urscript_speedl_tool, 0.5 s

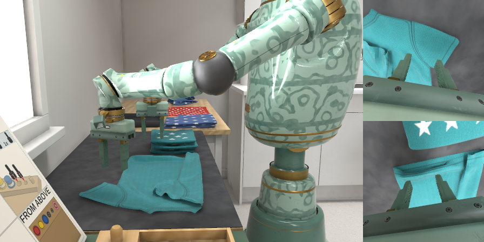R -104 286 1175, 1 100 0, 100 -1 5, 50. L -182 289 867, 1 100 -1, -92 1 38, 50. Base. Camera 1180, 0 20 98, 100 1 0

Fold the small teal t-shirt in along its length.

speedl(in_tool([0.000, 0.001, 0.000, 0.00, 0.00, 0.00]), a=5) # right
rq_move(140) # right
speedl(in_tool([0.000, 0.000, 0.000, 0.00, 0.00, 0.00]), a=5) # left
rq_move(139) # left
set_base([0.084, 0.000, -0.005])
